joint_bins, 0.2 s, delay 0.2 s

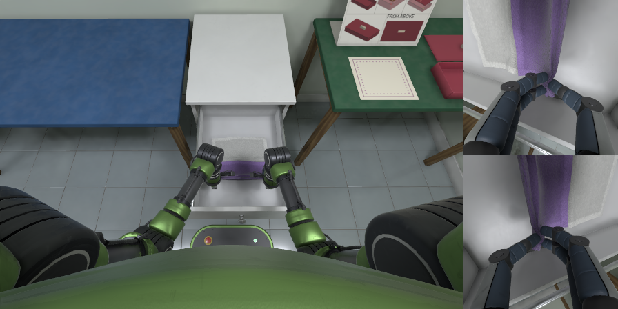R joints -12 -9 91 5 -102 13, 399 -155 677, 34 0 -94, 94 -2 34, 0, tips 0 -9 144, 12 7 146, -12 7 147. L joints -25 -4 86 8 -101 25, 407 74 678, 35 0 -94, -94 1 -35, 0, tips 0 20 143, 12 3 145, -12 4 145. Torso joints 628. Base. Head 0 66. Camera 92 0 1610, 40 0 -91, 0 -100 0

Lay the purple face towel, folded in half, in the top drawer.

128 128 126 128 128 126 0 128 128 128 128 128 128 128 128 128 127 128 126 129 129 128 0 128 128 128 128 128 128 128 128 128 128 128 128 128 128 128
